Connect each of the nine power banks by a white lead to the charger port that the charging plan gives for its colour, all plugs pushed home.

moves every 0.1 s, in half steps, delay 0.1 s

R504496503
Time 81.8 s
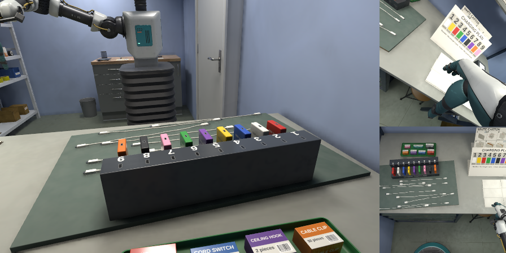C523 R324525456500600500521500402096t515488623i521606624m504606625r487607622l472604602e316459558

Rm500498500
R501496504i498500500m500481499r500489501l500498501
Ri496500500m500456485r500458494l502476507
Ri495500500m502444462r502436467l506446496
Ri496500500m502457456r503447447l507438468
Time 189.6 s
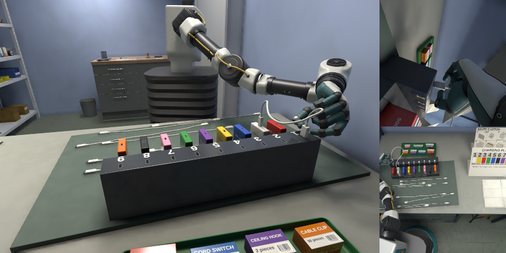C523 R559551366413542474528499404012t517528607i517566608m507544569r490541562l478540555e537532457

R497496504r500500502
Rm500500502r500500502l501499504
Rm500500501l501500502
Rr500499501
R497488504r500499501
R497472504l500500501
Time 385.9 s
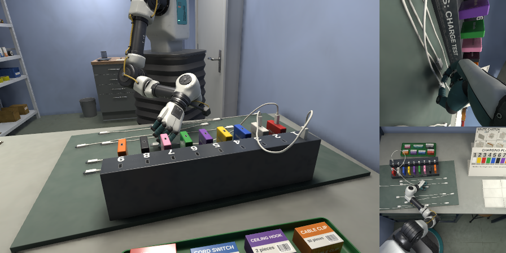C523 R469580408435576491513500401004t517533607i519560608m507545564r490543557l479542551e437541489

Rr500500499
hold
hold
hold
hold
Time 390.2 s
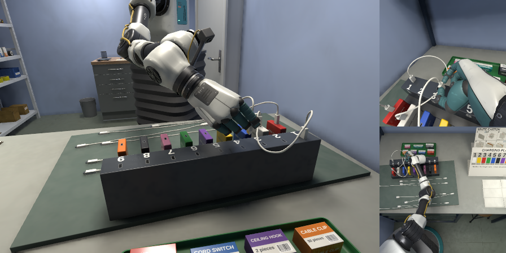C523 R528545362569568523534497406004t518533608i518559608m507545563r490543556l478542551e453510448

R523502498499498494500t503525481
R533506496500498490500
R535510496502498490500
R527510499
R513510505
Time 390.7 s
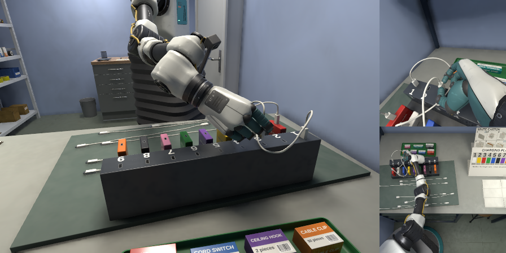C523 R536548360573563525535496407004t518533608i518559608m507545563r490543556l478542551e464506446

R503508507498500500500
R499504506
R497500506
hold
hold
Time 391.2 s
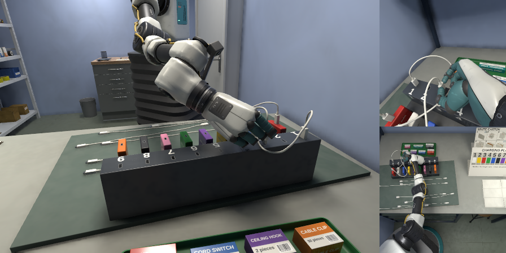C523 R536550360574563524535495407004t518533608i518559608m507545563r490543556l478542551e466505446

hold
R499496508
hold
R497498507
hold
R499498506
R499498506
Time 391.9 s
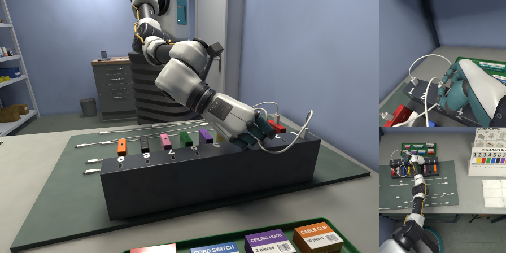C523 R536550360574563524535495407004t518533608i518559608m507545563r490543556l478542551e466505446

hold
R497498506
hold
R499496506
hold
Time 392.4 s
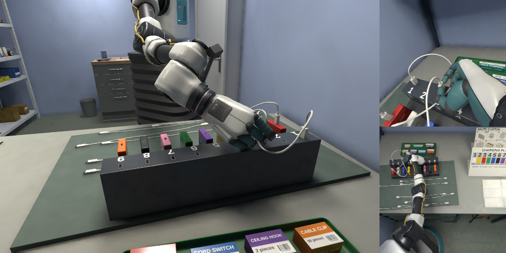C523 R536551360574563524535495407004t519533607i518559608m507545563r490543556l478542551e466505446

hold
hold
hold
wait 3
Rt500525482
hold
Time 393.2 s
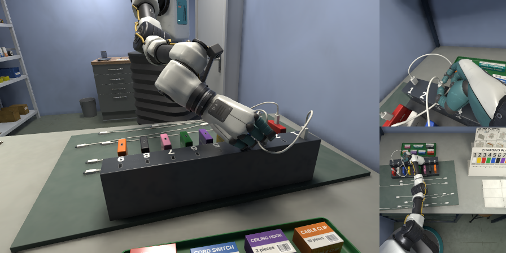C523 R536551360574563524535495407003t520533607i518559609m507545563r490543556l478542551e466505446

R499498506
hold
R499500506
hold
R499502506
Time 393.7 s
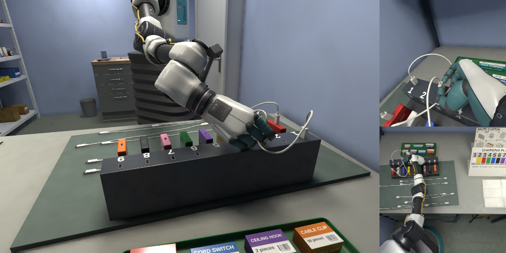C523 R536551360574563524535495407003t519533607i518559609m507545563r490543556l478542551e467505446

hold
hold
hold
R501502506
R501504506
hold
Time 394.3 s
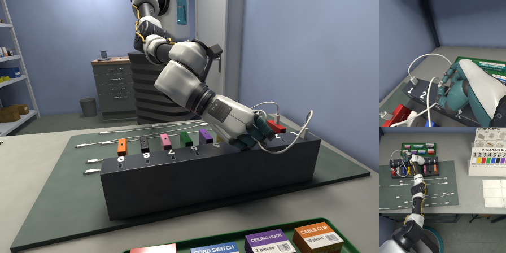C523 R536551360574563524535494407003t519533607i518559609m507545563r490543556l478542551e467504446

hold
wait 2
R499506506
hold
hold
R501496504
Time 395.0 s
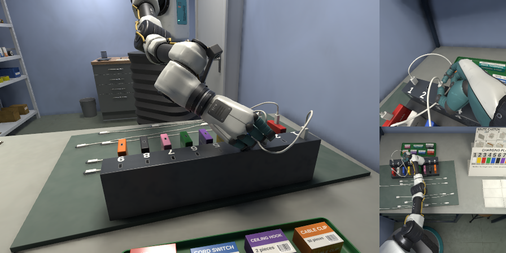C523 R536551360574563524535494407003t519533607i518559609m507545563r490543556l478542551e467504446

R501496506
R501494506
R499492506
hold
R499492506
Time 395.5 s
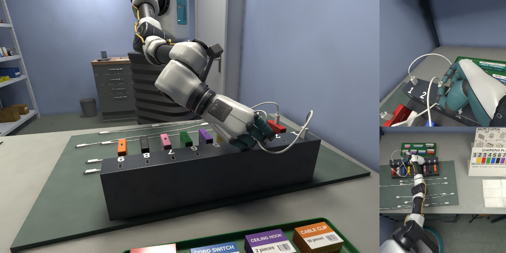C523 R536551360573563524535495407003t519534607i518560609m507545563r490543556l478542551e466505446

hold
Ri505477482
hold
R499494506
hold
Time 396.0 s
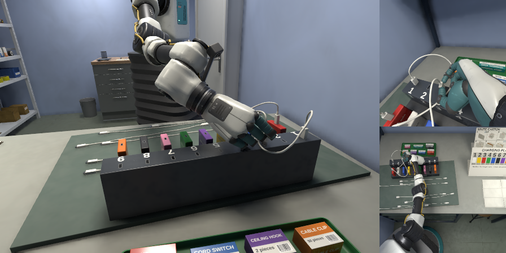C523 R536551360574563524535495407003t516534607i519560610m507545563r490543556l478542551e466505446

hold
R499492506
R499490506
hold
hold
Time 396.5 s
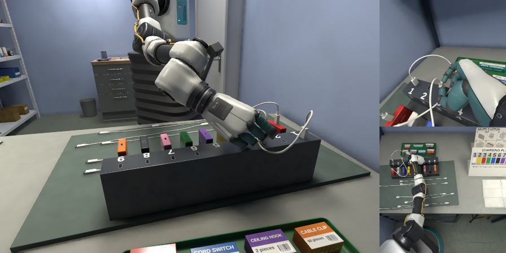C523 R536550360573563524535495407003t516534607i519560610m507545563r490543556l478542551e466505446

hold
hold
R497496507500512500500
R496494509498526498500
R497494514496530497500t503523484
R500492512497528495500
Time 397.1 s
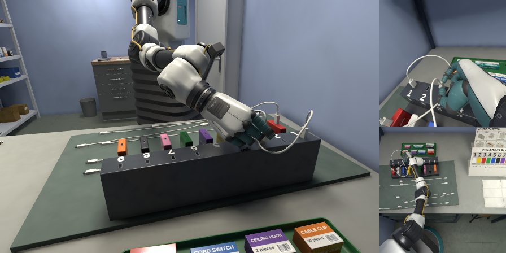C523 R536550361576563514522494403003t516534607i519560610m507545563r490543556l478542551e458515451

R502494509497520495500
R503496507498510498500
hold
hold
hold
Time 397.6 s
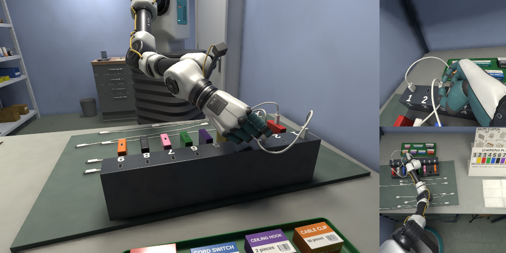C523 R536550361578562506514492401003t516534607i519560609m507545563r490543556l478542551e457518454

hold
hold
R497492506
hold
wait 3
R500498502
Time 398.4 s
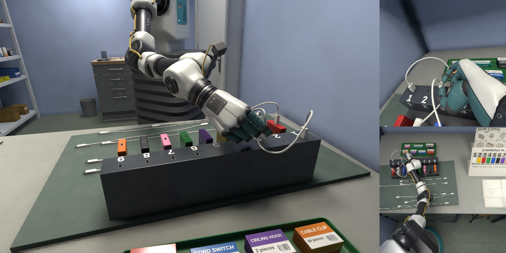C523 R536550361578562506514492401003t516534607i519560609m507545563r490543556l478542551e456519454

R502500500
R502500500
hold
hold
hold
Rt504523484i505477481
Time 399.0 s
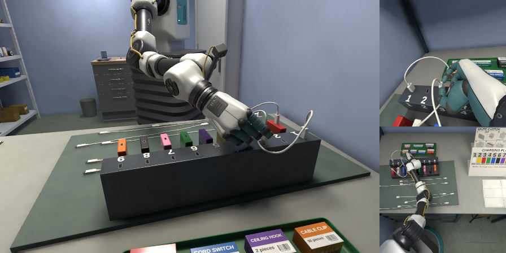C523 R536550360578562506514492401003t516534607i519560609m507545563r490543556l478542551e457518454

hold
hold
R499496504
R499498504
R499498504
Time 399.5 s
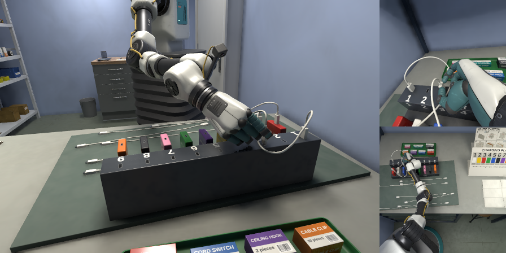C523 R536551360578562506514492401003t517534607i518560609m507545563r490543556l478542551e457518454

R499498504
R499498504
hold
R499498504
hold
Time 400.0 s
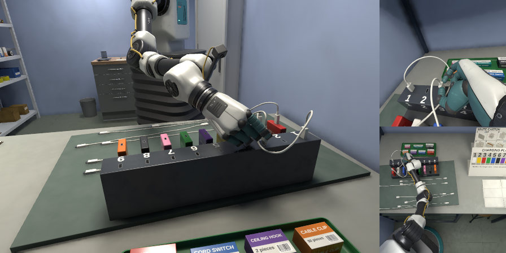C523 R536551360578562506514492401004t518533607i518559609m507545563r490543556l478542551e458518454

hold
R499498504
R499500504
hold
R499502504
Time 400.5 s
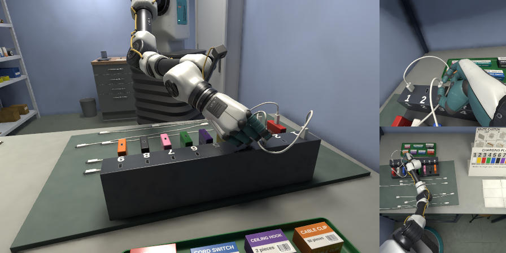C523 R536551360578562506514492401004t519533607i518559608m507545563r490543556l478542551e458518454

hold
hold
hold
R499502504t502525483i505478484
hold
hold
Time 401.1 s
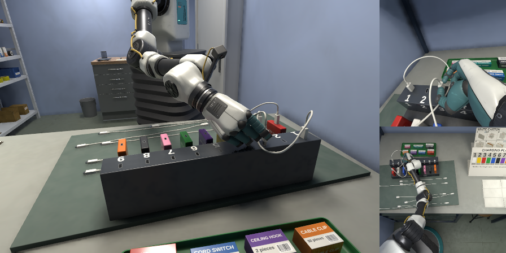C523 R536551360578562506514492401004t519533608i518559608m507545563r490543556l478542551e458518454

R499502504502496500500
R500502502502488500500
R500502502500482500500
R500500502500480500500
R502500502500482502500
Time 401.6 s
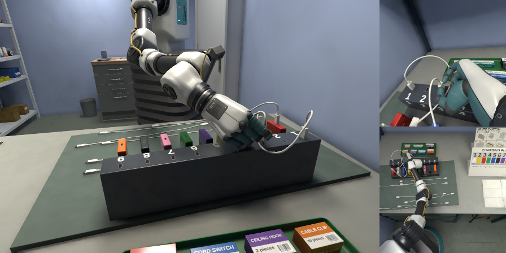C523 R536551360578562512522492403004t519533608i519559608m507545563r490543556l478542551e460514451

R502500502500482502500
R501500504500486500500
R501500504500488500500
hold
hold
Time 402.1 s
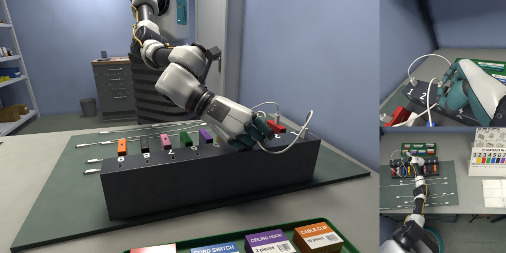C523 R536551360575562522534492406004t519533608i518559608m507545563r490543556l478542551e465506447

hold
hold
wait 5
R499502506
hold
R499502508
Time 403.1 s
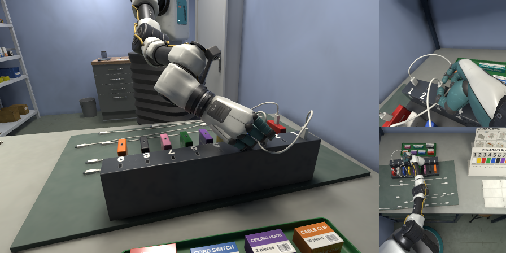C523 R536551360575562522534492406004t519533608i519559608m507545563r490543556l478542551e465506447

hold
Rt501525482i505479485
hold
hold
R499504506
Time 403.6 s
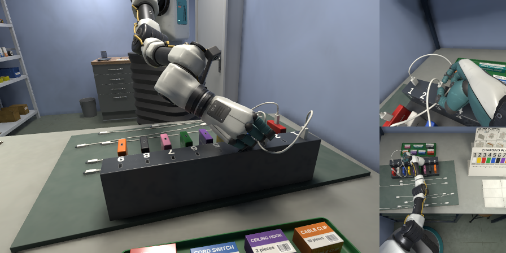C523 R536551360575562522534492406004t519533608i518559607m507545563r490543556l478542551e465506447

hold
R499506508
hold
hold
R497508506i505479487
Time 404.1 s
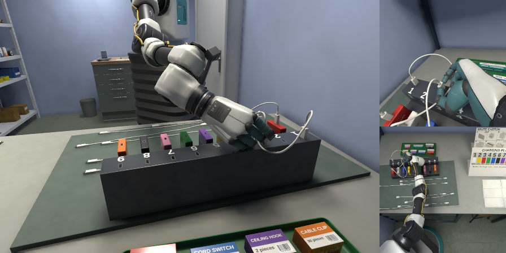C523 R536551361576562522534491406004t519533608i518558607m507545563r490543556l478542551e465506447

hold
hold
hold
R499508506504500503500
R499508506506502503500
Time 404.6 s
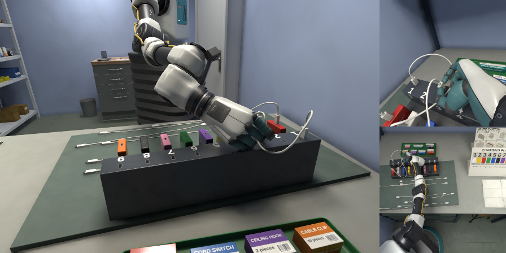C523 R536551361576562522534492406004t519533608i518558607m507545563r490543556l478542551e465506447

R499510504507504503500t500526480
R497510504507506503500
R497510506507504503500
R497512506
hold
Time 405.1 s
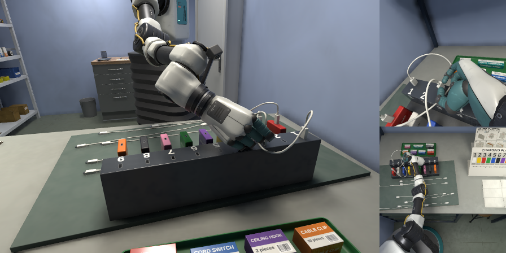C523 R535553360575562523532497405000t517541603i520552604m507545563r490543556l479542551e466506447

Rt504518489i504483490
R503500507
R501494504500500500500t504519488i504483489
Rt504521486i504482487
R499496506t504521485i504481486
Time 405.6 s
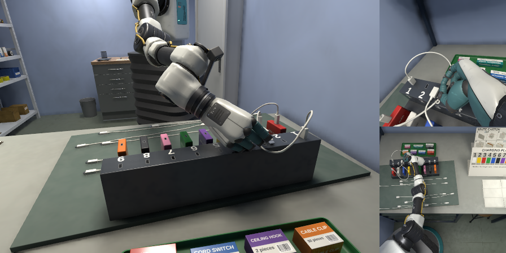C523 R536553360575563523531498405000t517541605i519551606m507545563r490543556l479542551e466506447

Rt504521485
Rt504522484i504480485
R499494506t504519486i504483487m500501498r499501498l499501499
R499484506t503515489i503486490m500501497l499501498
R499474506t502510492i502490493
R496460509499498504500t501505496i501495497m500501498r500501498l500501498
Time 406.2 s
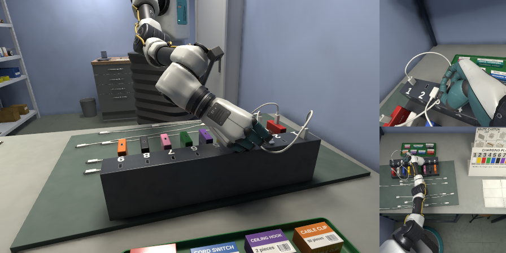C523 R536552360575562523531498405000t517542606i519551607m507546560r490543554l478543549e465507447

R493452513499498508500t501503497i501498498
R492448521497498516500t500498499i500503500m500499502r500499502l500499501
R491448527496498522500t500490501i499512501m500497510r500498505l501497505
R489452528494502523500t500485502i498517502m500498510r500497512l502496510
R491458529494504519500m499499511l501497507
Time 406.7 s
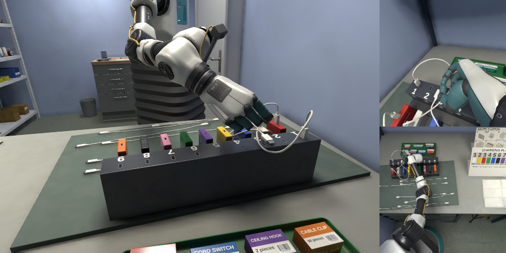C523 R534541363566572522533500405000t517536605i519558607m507544565r490542557l478541551e456511449

R493468525495504513500t500493500i499507500
R495472517496504509500i499501500m500500505l500500502
R496484509t500500499m500500502r500500501
Rt500501500i500499500
Ri500499500l501500502
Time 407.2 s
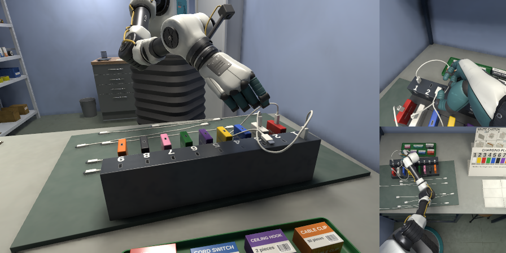C523 R532536367560578518529500404014t517527606i518567608m506543574r490540566l478539558e453513450

hold
Rt500501500i500499500
Rt500501500i500499500
hold
R499498504
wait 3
R488484500505506507500
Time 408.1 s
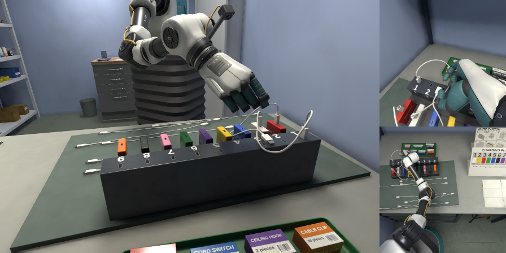C523 R532536367560578518529500404012t517528606i518566608m506543574r490540566l479539560e453513450

R474472497510514512500
R460456495515524517500
R450450495516532521500
R440440493516540523500
R434438492516544523500
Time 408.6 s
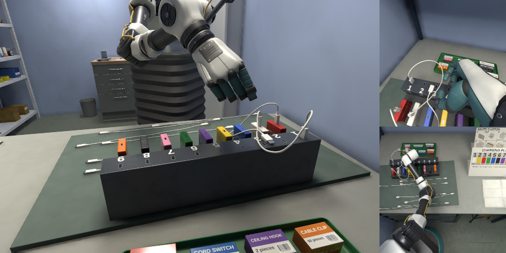C523 R523529365553584516510513401012t517528606i518566608m506543574r490540566l479539560e452509447

R430436493513548519500
R430434495511550518500
R429436499507550516500
R431434501506550513500
R436442504502546511500
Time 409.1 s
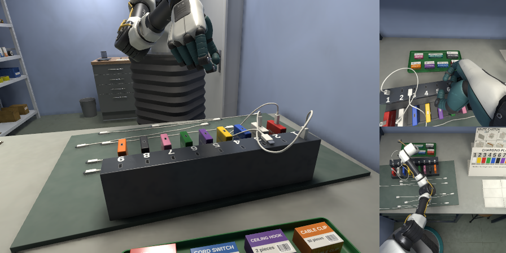C523 R506514363544590504467520408012t517528606i518566608m506543574r490540566l479539560e452503444

R446448506500540508500
R458462506501532506500
R470472507501522504500
R485484505500512502500
hold
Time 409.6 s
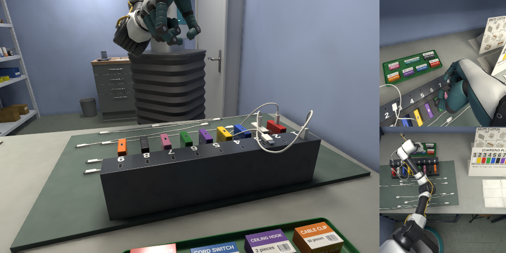C523 R494504363539592493441519421012t517528606i518566608m506543574r490540566l479539560e452500443

hold
hold
B501500501
B506503510
B514510526
B523516544
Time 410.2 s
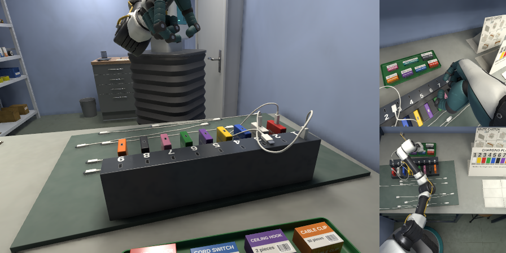C523 R499504364539592493442519421012t517528606i518566608m506543574r490540566l479539560e460500442

B530520556
R516498503 B533523561
B532522558
B527518549
B519513536
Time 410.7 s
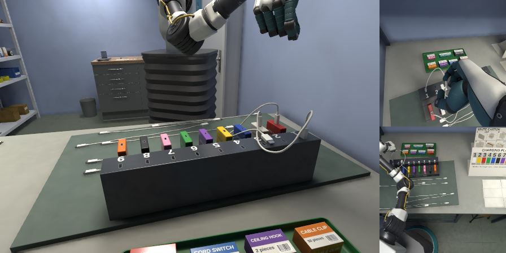C523 R562504376539592501460518410012t517528606i518566608m506543574r490540566l479539560e504500444

B508506517
hold
hold
hold
hold
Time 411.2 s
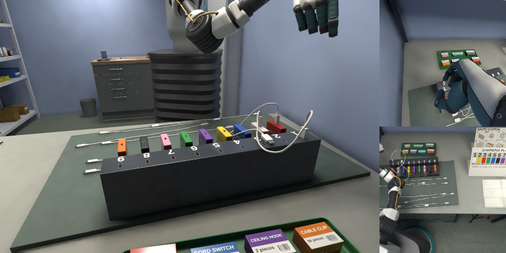C523 R570504379539592503464519409012t517528606i518566608m506543574r490540566l479539560e509500445

hold
hold
hold
hold
hold
